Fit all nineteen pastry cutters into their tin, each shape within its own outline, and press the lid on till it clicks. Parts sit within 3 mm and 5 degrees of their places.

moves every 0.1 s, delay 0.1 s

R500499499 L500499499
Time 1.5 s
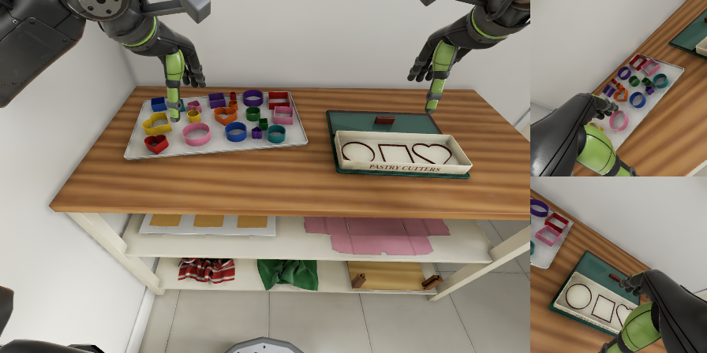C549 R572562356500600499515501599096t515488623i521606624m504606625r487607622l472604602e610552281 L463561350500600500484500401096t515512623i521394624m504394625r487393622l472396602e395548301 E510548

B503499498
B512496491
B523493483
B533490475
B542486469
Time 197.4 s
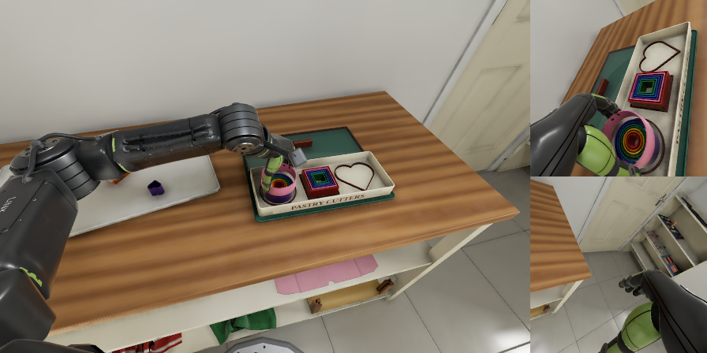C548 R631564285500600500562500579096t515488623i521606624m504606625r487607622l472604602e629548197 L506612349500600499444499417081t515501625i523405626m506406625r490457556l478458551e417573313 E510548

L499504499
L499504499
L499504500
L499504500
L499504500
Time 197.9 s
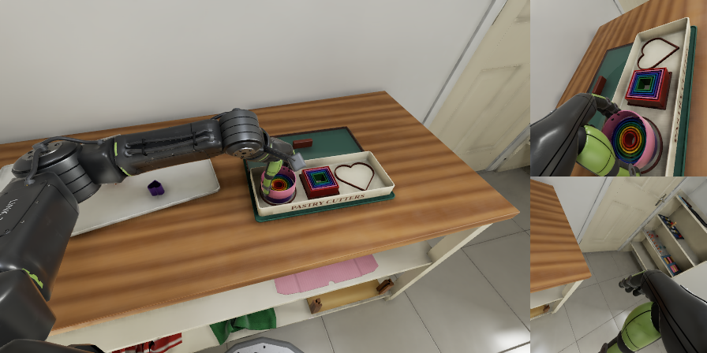C548 R631564285500600500562500579096t515488623i521606624m504606625r487607622l472604602e629548197 L506615349499600499444499417081t515501625i523405626m506406625r490457556l478458551e417574313 E510548

L499504499
L499504499
L499504499
L499504500
L499504500
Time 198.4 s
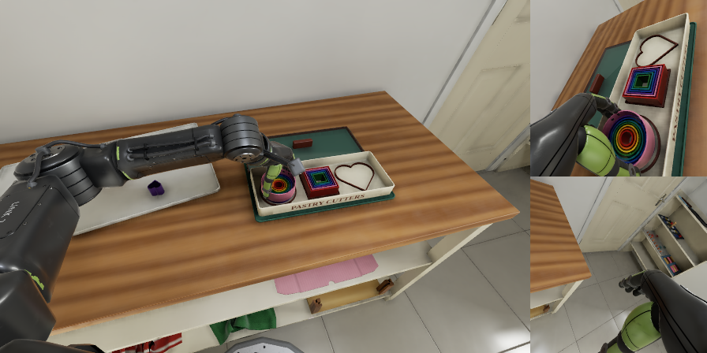C548 R631564285500600500562500579096t515488623i521606624m504606625r487607622l472604602e629548197 L506618349500600499444499417081t515501625i523405626m506406625r490457556l478458551e417576312 E510548

L499504499
L499504499
L499504500
L499504500
Lt499489501i500506501m500507500
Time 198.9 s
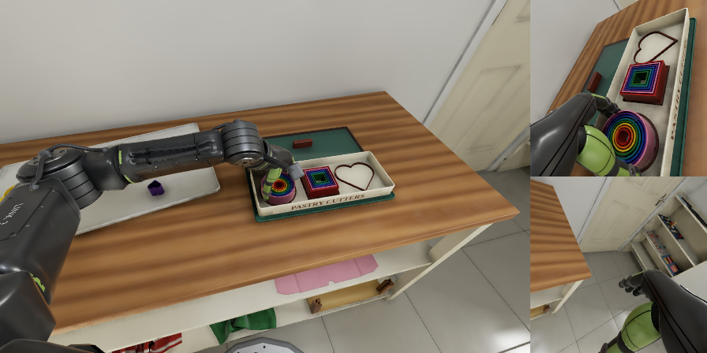C548 R631564285500600500562500579096t515488623i521606624m504606625r487607622l472604602e629548197 L506621349499600499444499417081t515501625i523405626m506406625r490457556l478458551e417577312 E510548

hold
hold
Lt500494500i500503500m500504500
Lt501500500i499500500m500501500
Lt501502500i500497500m500498500
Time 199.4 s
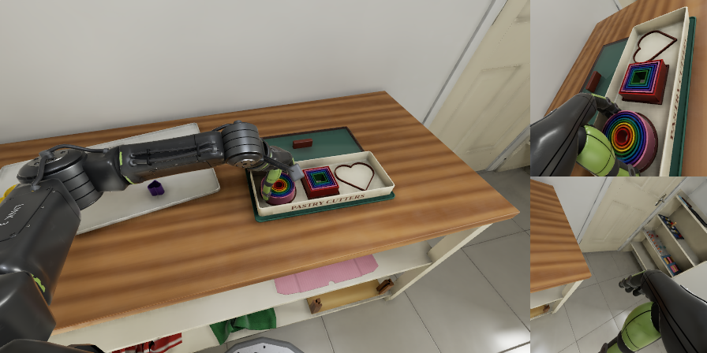C548 R631564285500600500562500579096t515488623i521606624m504606625r487607622l472604602e629548197 L506621349499600499444499417082t515502624i524405626m506406626r490457556l478458551e417578312 E510548

Lt500503501m500495500
Lt500503500i500496500
Lt500501500i500498500m500495500r500501501l500501501
Lt500501500i500498500r500501502l500501504
Lt500501500r500502506l500501503
L499497499t500501500r500501504l501501505
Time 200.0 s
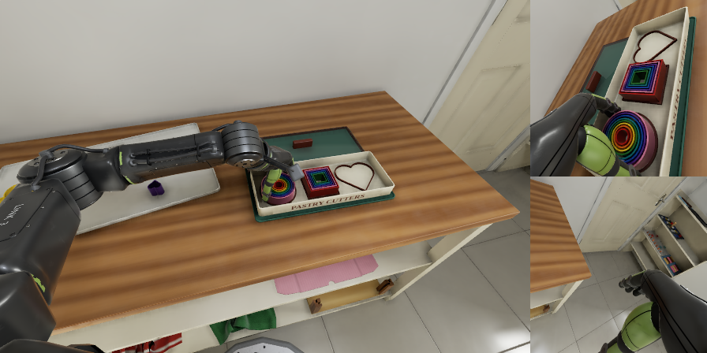C548 R631564285500600500562500579096t515488623i521606624m504606625r487607622l472604602e629548197 L506621349499600499444499417092t515506625i524400626m507399626r490458557l478459552e417578312 E510548

L499492499t500501500r500503504l501501504
L499484500501500499500r500502504l501501504
L499475500e499485504
L499472500e501483505
L499477499r500499501l500500501
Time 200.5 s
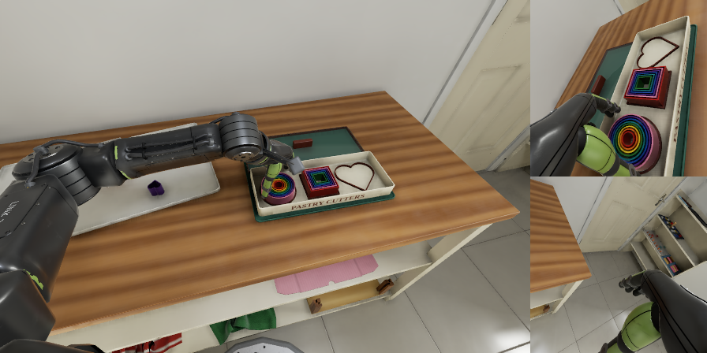C548 R631564285500600500562500579096t515488623i521606624m504606625r487607622l472604602e629548197 L506615349500600500444500417094t515507624i524399626m507399626r490461564l479461559e417574313 E510548

L497485499500499500500t500489500i500510500m500511500r500499502
L492492500500496500500
L484497500500491500500t500490500i500508499m500511500
L473499500500485500500t500491499i500508499m500512499
L464499500500480500500t500490500i500509500m500512500
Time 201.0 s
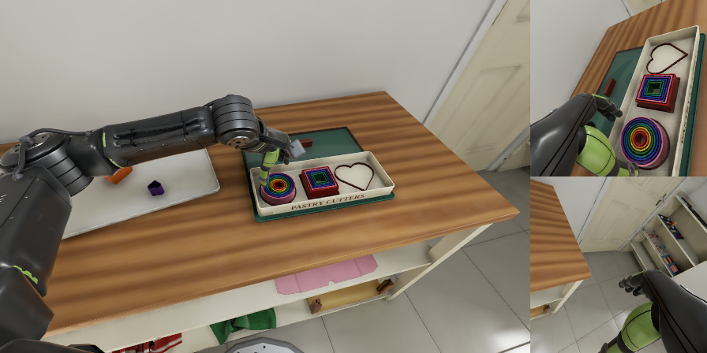C548 R631564285500600500562500579096t515488623i521606624m504606625r487607622l472604602e629548197 L503608349500600500450500414072t515496625i524410626m507410626r490460566l479461560e415571313 E510548

L458499500500476500500t500490500i500511500m500512500
L456500500499474500500t500490500i500510500m500505500
L455500500499474500500t500498500i500505500m500504500e481496489
L455500500500474501500t500498500i500503500
L455499501500474501500
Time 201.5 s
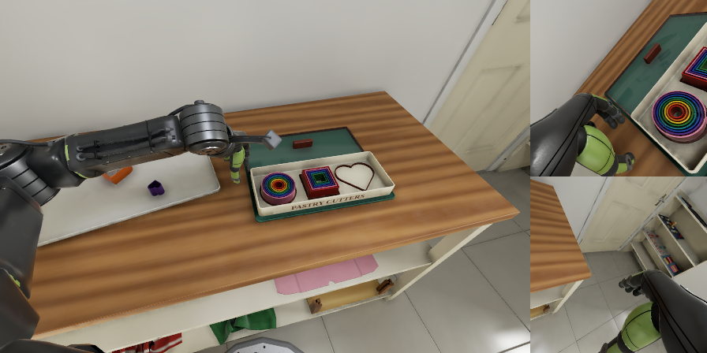C548 R631564285500600500562500579096t515488623i521606624m504606625r487607622l472604602e629548197 L481608349501600500493500400044t515483625i524424626m506424625r490460566l479461560e403571307 E510548

L455500501500474501500t501494499i500504499m500503499r500500498l500500499
L454499500500473500500t500498500i500502500m500501500r500500499l501500500
L455499500499474500500t500499500i500499500r500500501
L455500501499474501500i500499500m500499500r500500501e485494489
L455500501500474501500i500499500m500499500
